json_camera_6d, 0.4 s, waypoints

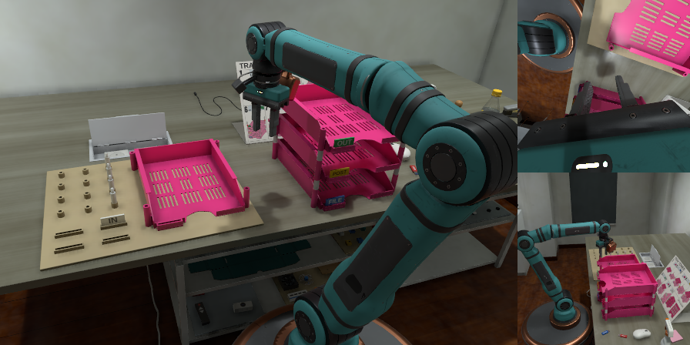R 15 -114 1108, -3 85 52, -79 -34 51, 42. Camera 734, 4 -85 -52
{"arm": {"position": [0.015, -0.114, 1.108], "rotation": [-0.615, 0.399, -0.680, -0.788, -0.339, 0.514], "gripper": 0.042}}

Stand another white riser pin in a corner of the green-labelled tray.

{"arm": {"position": [-0.153, -0.070, 1.124], "rotation": [-0.256, 0.493, -0.831, -0.966, -0.166, 0.199], "gripper": 0.042}}
